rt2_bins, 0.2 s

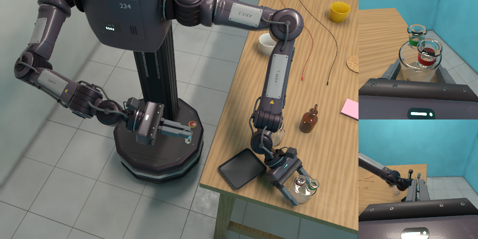R 479 310 291, -4 99 -16, 100 4 0, 6. L 458 682 28, 46 75 -47, 85 -53 0, 78. Camera 922 446 1033, -53 -18 -83, -25 97 -5

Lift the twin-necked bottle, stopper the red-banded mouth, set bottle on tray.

0 128 128 128 128 128 128 255 128 128 128 128 128 128 117
